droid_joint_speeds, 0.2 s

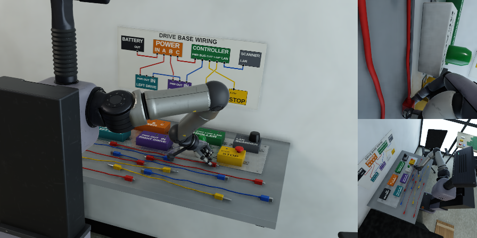R joints 118 61 20 120 20 68 -110, 441 -363 15, -1 -70 -71, 100 5 -7, 2, tips 13 30 104, 13 52 105, 5 37 53, -8 34 49. Torso joints 772. Base. Camera -858 -626 735, 88 27 -38, 32 -95 5

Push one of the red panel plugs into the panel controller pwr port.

[0.35, 0.05, 0.01, 0.12, 0.35, -0.01, -0.21, 1.00, 0.002, -0.007, 0.008, -0.002, 0.008, 0.007, 0.000, 0.000, 0.000, 0.000, 0.000, 0.000, 0.001, 0.000, 0.000, 0.00]
